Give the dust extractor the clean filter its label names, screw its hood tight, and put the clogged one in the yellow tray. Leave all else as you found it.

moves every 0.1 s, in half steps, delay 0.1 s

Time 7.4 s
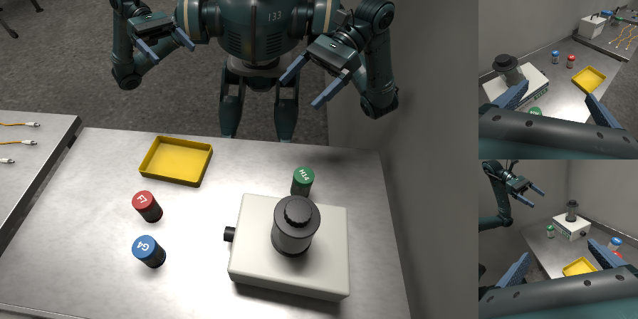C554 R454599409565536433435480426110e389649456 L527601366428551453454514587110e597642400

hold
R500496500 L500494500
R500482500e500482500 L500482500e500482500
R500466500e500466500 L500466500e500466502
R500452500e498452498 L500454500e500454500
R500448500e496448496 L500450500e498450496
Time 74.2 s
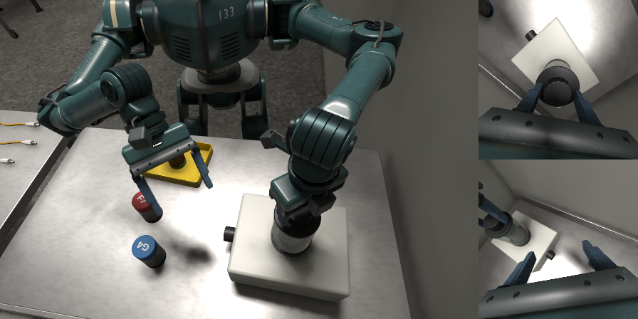C554 R470609307532578446414500449091e393605362 L523617302500600500583500556061e560576366

L500500500500388498500
L500500500500388498500
L500500500500386498500
L500500500500388498500
L500500500500388500500e502490504
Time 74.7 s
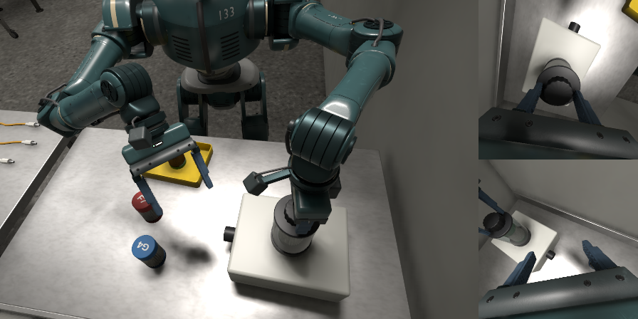C554 R470609307532578446414500449091e393605362 L523617302500600500491500600061e560575366

L500500500498388500500
L500500500500388498500
L500500500500388498500
L500500500500388498500
L500500500500390498500
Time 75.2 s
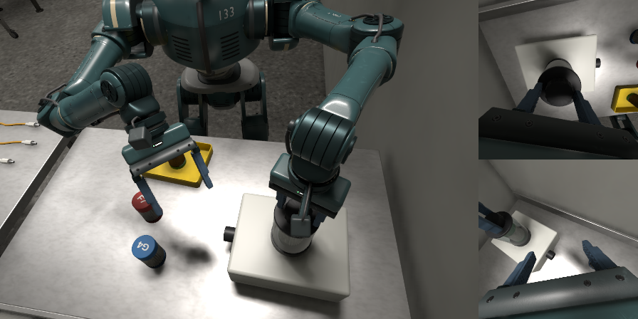C554 R470609307532578446414500449091e393605362 L523617302500600500409500542061e560573367

L500500500500388498500
L500500500500388500500
L500500500500388500500
L500500500500388498500
L500500500500388498500
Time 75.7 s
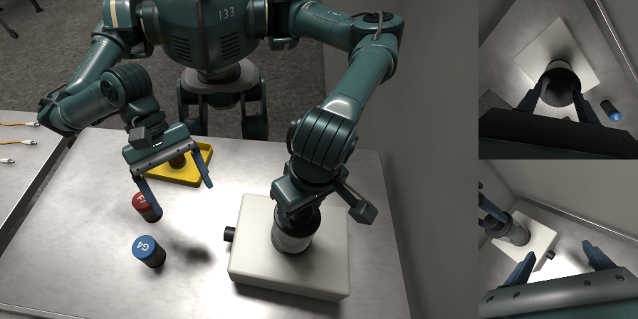C554 R470609307532578446414500449091e393605362 L523617302500600500418500442061e560572367

L500500500500390498500e498488502
L500500500500400498500
L498500500500422498460
L500500502500470500460
L500500500500520502460
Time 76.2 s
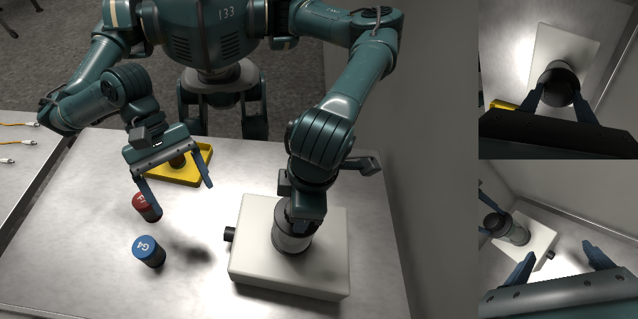C554 R470609307532578446414500449091e393605363 L523617302500600500490500400052e559570367

L502500500500570502460
L500500500500604502490
L502500502500618502490
L502500502500620502490
L502500502500620502500
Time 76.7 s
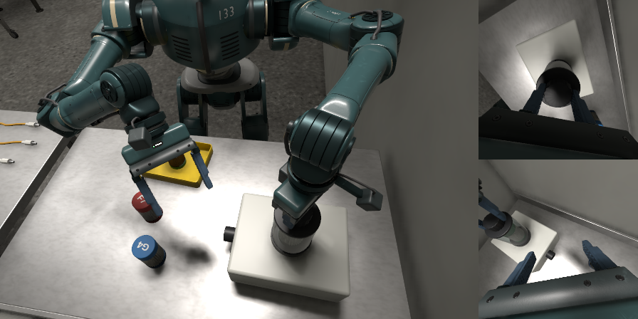C554 R470609307532578446414500449091e393605363 L523618302500600500422500438048e559572367

L502500502500618502500
L502500502502620502500
L502500502502620504500
L504500502502618504500e504498504
L504500502502620504500
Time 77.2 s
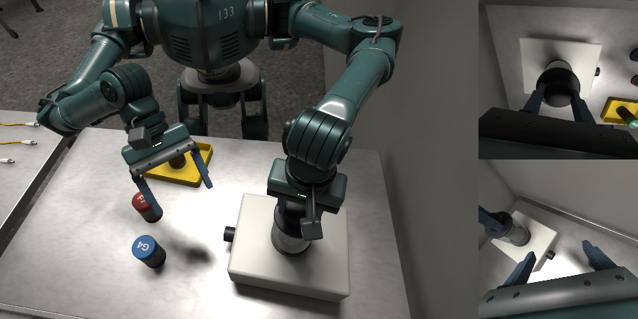C554 R470609307532578446414500449091e393605363 L523618302501600499410501543048e559574366

L504500502504618504500
L506500502504620504500
L506500502504620504500
L506500502504618502500
L506500500504618500500
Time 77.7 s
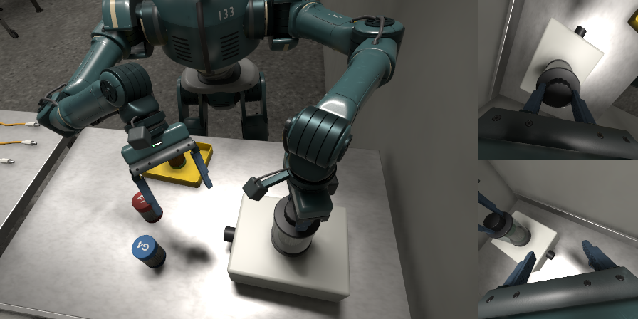C554 R470609307532578446414500449091e393605362 L522618302500600498500502600048e560575367

L506500500504620500500
L506500500504620500500
L506500500504616498500
L506500498502602498500
L506498498502582498500
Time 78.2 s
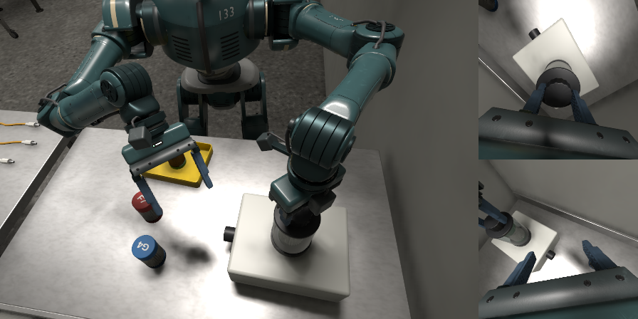C554 R470609307532578446414500449091e393605362 L523618302499600499589502546048e561577366

L504498498502548498500
hold
L504498498
hold
L500500500500500500500
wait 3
L502500498500482498512
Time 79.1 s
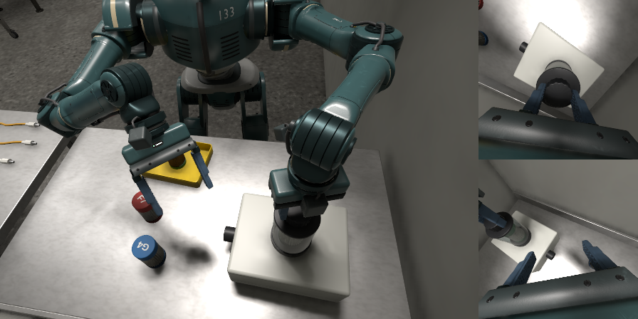C554 R470609307532578446414500449091e393605362 L523618302499600500599501517048e560577366

L504498498500460496500
L502498498500430498500
L500500500500404498500
L502500500500390498500
L500500500500388498500
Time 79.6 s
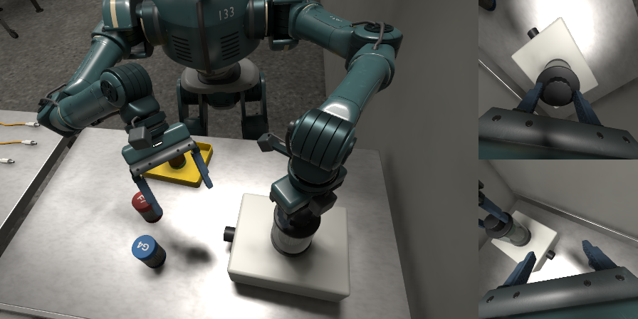C554 R470609307532578446414500449091e393605362 L523618302500600500579500562060e560577366

L500500500500388500500
L500500500500388500500
L500500500500388498500
L500500500500388498500
L500500500500388498500
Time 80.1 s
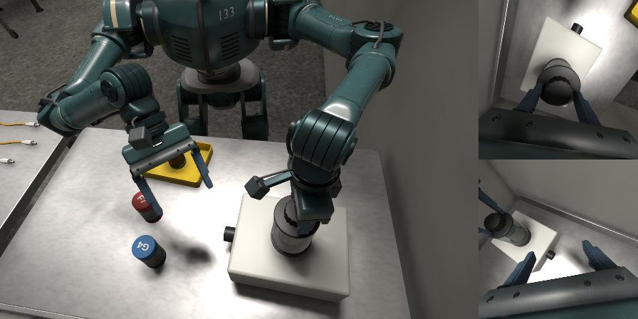C554 R470609307532578446414500449091e393605362 L523618302500600500485500599060e560576366

L500500500500388498500e502490506
L498500500500390498500
L498500500500388498500
L500500500500388498500
L502500500498388500500
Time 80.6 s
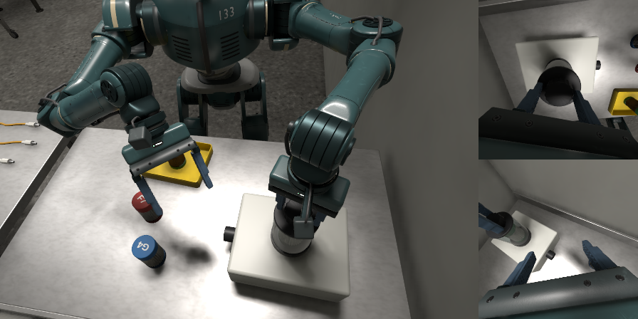C554 R470609307532578446414500449091e393605362 L523618302500600500407500536060e559574366

L500500500498386498500
L500500500500388498500
L500500500500388500500
L500500500500388500500
R500500500 L500500500500388498500
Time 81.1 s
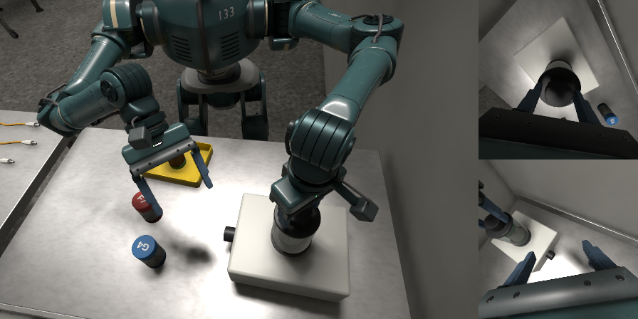C554 R470609307532578446414500449091e393605362 L523618302500600500422500437060e560573367

L500500500500390498500
L500500500500400500500e498488502
L500500500500422500460
L500500500500470500460
L500500500500520500460
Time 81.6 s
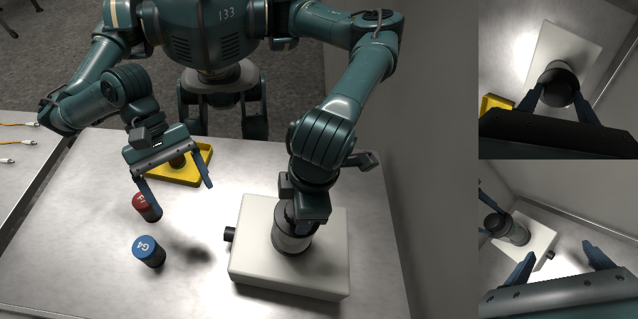C554 R470609307532578446414500449091e393605362 L523618302500600500504500400057e560571367

L500500500500566500460
L500500500500598500490
L500500500500612502490
L500500502500614502490
L502500502500614502500
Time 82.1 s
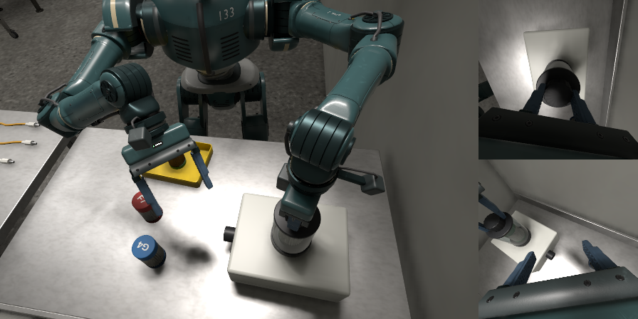C554 R470609307532578446414500449091e393605362 L523618302500600500445500416048e560573367

L502500502500614502500
L502500502500614502500
L502500502502614502500
L502500502502614502500
L504500504502614502500
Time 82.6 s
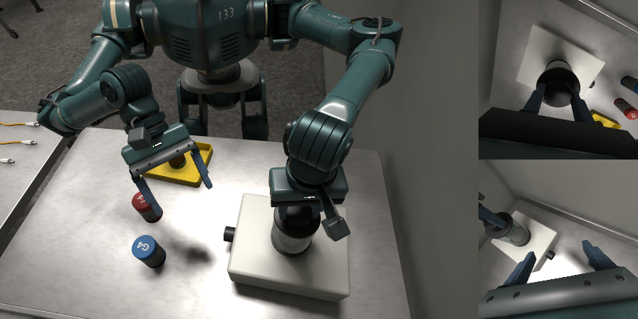C554 R470609307532578446414500449091e393605362 L523618302501600500400501508048e559575366

L504500504502614504500
L504500502502614504500
L506500502502614504500e502500498
L506500502504612504500
L506500502504612502500
